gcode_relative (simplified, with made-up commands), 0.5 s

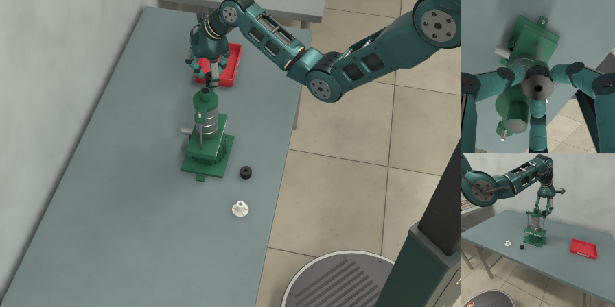R 567 175 258, 0 0 -100, -78 -62 0, 32, tips 0 -25 153, 21 12 153, -21 12 152. Base. Camera -356 781 1363, 49 -36 -79, -59 -81 0

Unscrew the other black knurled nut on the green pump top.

G91 G1 X-0.3 Y-0.8 Z1.4 A-0.2 B0.0 C48.4 S10.1
M100 (thumb) 0.0 25.6 -17.7
M100 (index) -31.2 -18.2 -28.0
M100 (middle) 31.4 -18.3 -27.0
